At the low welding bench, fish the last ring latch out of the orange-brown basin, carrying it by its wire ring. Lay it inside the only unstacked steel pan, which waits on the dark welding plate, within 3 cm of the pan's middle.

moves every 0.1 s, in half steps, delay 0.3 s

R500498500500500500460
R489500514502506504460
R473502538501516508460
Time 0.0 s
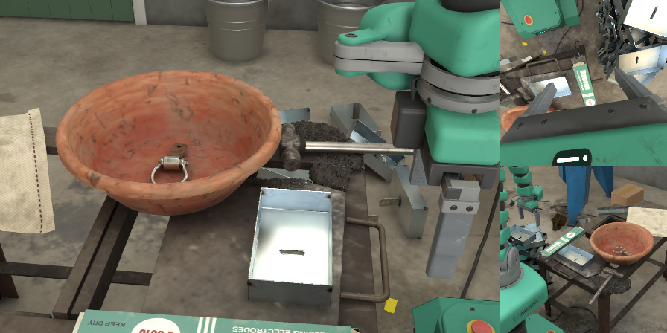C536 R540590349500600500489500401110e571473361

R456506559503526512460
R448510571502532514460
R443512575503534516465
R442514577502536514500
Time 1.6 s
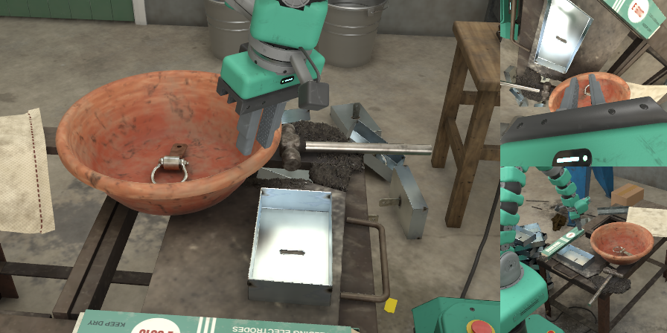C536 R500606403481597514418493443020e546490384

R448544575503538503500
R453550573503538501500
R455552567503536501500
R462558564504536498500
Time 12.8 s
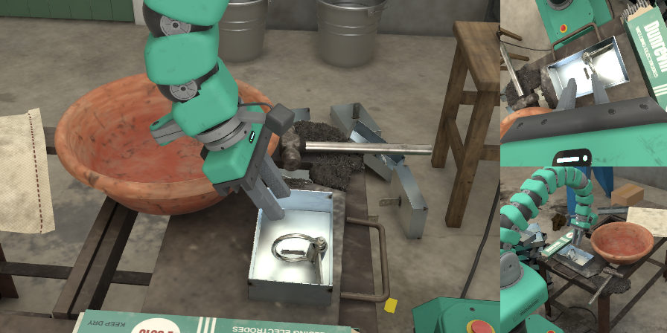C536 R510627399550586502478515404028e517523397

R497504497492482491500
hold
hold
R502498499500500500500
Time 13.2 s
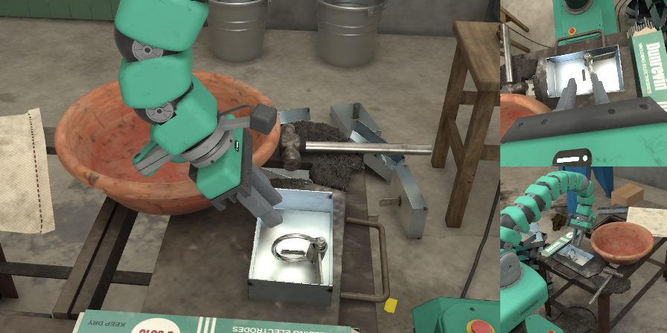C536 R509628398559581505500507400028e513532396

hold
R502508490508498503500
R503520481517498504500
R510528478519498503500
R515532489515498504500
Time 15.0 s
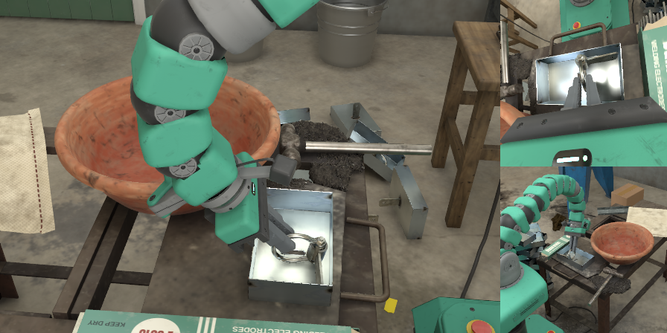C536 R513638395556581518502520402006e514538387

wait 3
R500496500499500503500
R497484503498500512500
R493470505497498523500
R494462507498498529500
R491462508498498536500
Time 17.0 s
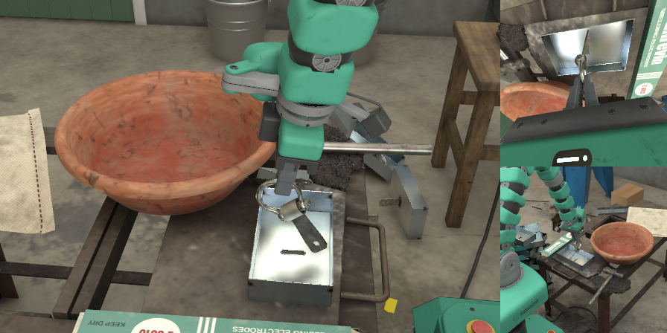C536 R511621403481597514495513401006e544500386

R509492542
R509498546500500504500
R505498533
hold
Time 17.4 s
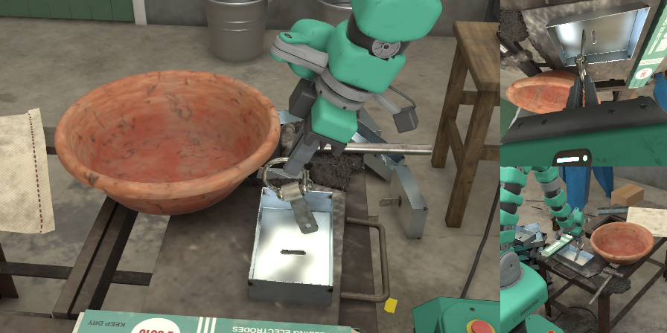C536 R513617409458590512493510401006e551499393

hold
R500498500
hold
hold
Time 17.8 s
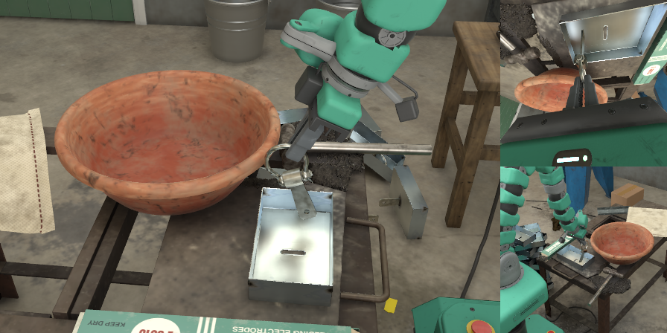C536 R515617415457589512493510401006e552499401

hold
Re500498515
Re501500528
Re503498527
Re504500529
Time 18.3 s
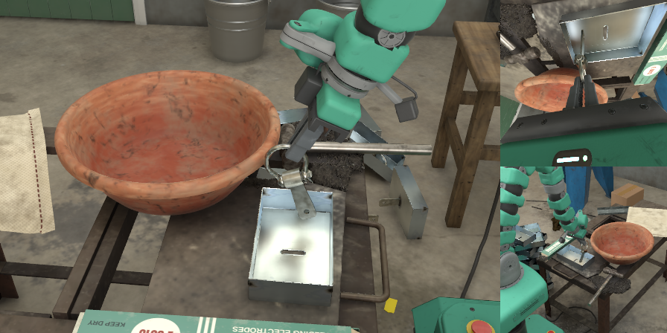C536 R515617415457589512493510401006e552499400

Re503500532
Re503502532
R501500497e501506523
R502512488509496500500e490518482
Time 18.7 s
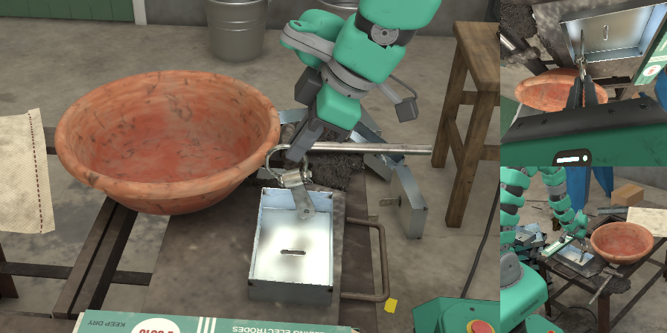C536 R515617415457589512493510401006e552499406

R502524480518494501500e479532431
R503524466525494502500e477536388
R499514457528494503500e486534362
R500514450528494503500e495538347
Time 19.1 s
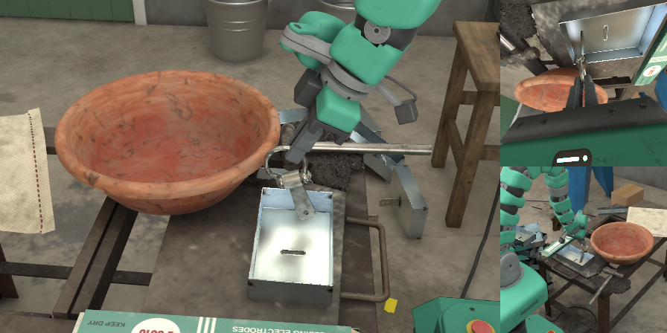C536 R514618415457589513494512401006e552500408

R498516451525494502500
R498520451525494502500
R497522453526492504500
R500520454528492505500
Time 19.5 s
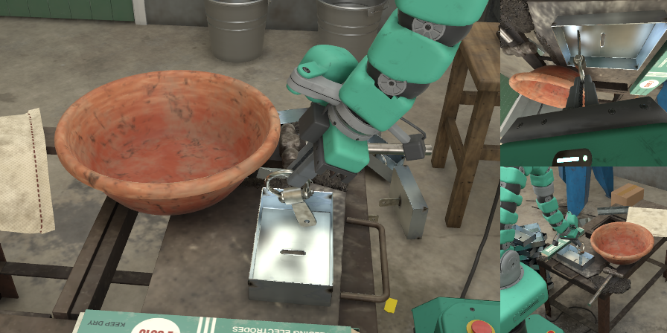C536 R515622406454584528498530405006e549506382

R503526462528492503500
R501534467526492504500
R502538475523494503500
R503536481519494503500
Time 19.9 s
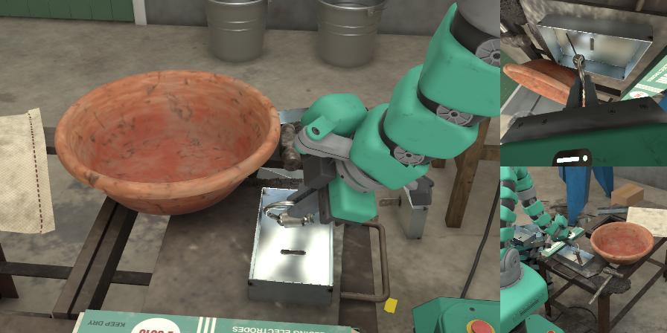C536 R514627397451577540502547412006e554519351

R504528489510496502500e513548475
R503514497e504526489
Re503506497
R500498500500500500500
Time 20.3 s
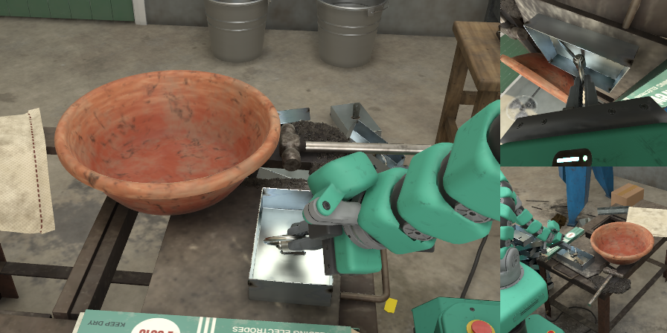C536 R515635391447568550505562422006e563538332

hold
hold
R500498500500500500514
hold
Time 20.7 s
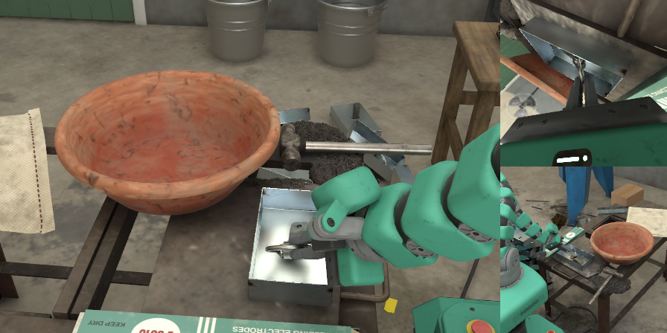C536 R515637391446567551505563423006e564541331

hold
hold
hold
R505498491
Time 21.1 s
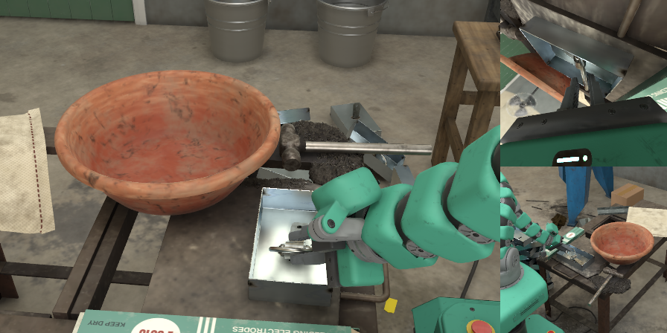C536 R515638391446567551505564423020e564541331

R511498480
R516488476
R518478481499502498500
R516466487492502497500
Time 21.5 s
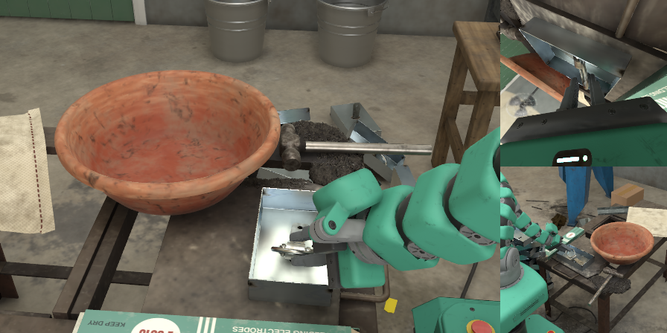C536 R516638389446567551505563423020e564541330

R514462492483504496500
R513462499475508493500
R511466500470510491500e456408569
R507468501467510488500
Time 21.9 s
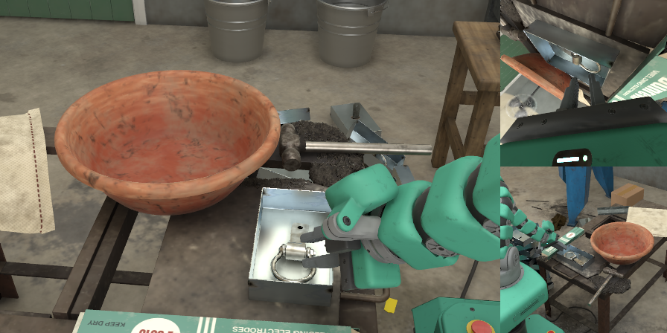C536 R519633385447569549505560420020e569536327

R508468503465510489500
R505468507463510490500
R505468507463510490500
R503468507463510490500
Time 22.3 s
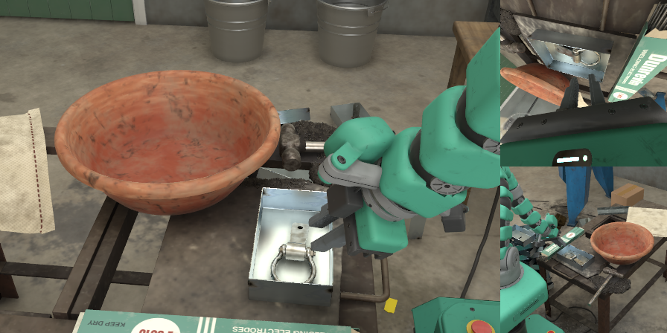C536 R521626385455582535503541409020e562518340

R502468510463510490500
R499466513463510490500
R499470513465508489500
R500478511475506493500
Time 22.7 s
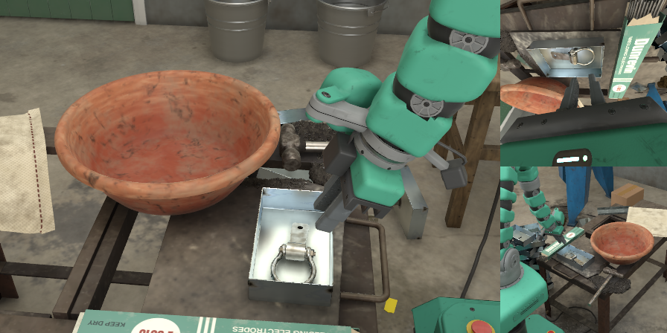C536 R522620387462591516498516401020e555501369

hold
hold
hold
R500498500
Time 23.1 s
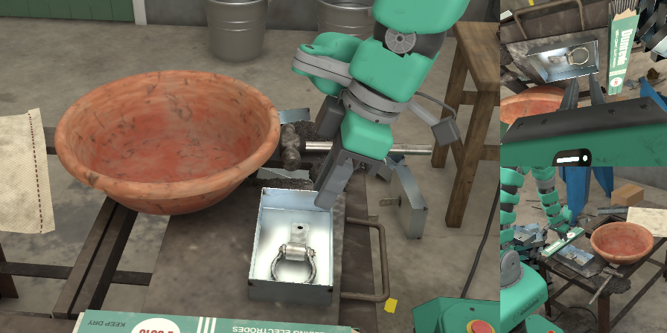C536 R522615389468595499493497400020e554493394

hold
hold
hold
hold
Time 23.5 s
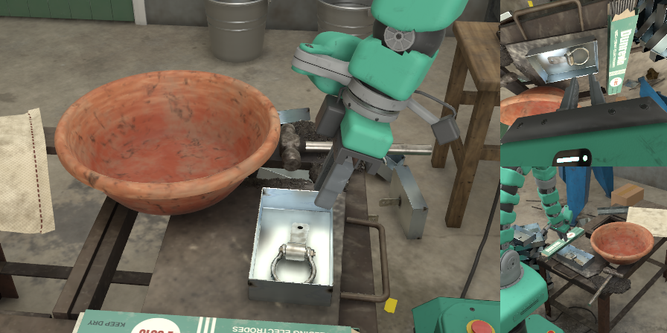C536 R522615389468595499493496400020e555493395

hold
hold
hold
hold
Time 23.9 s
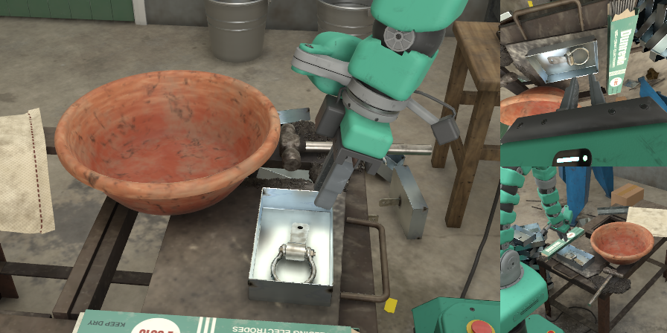C536 R522615389468595499493496400020e554493395

hold
hold
hold
hold
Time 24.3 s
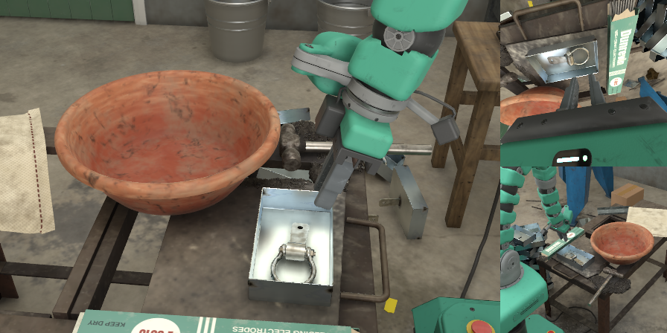C536 R522615389468595499493496400020e554493395

hold
hold
hold
hold
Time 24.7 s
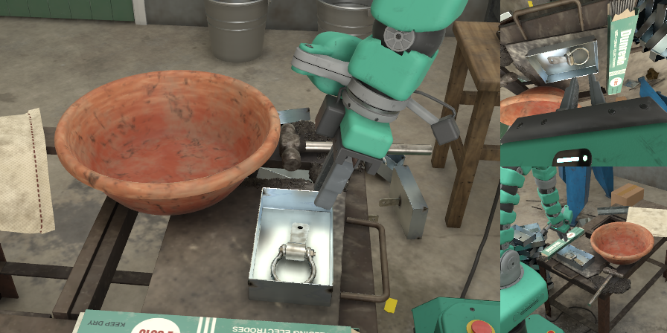C536 R522615389468595499493496400020e554493395

done
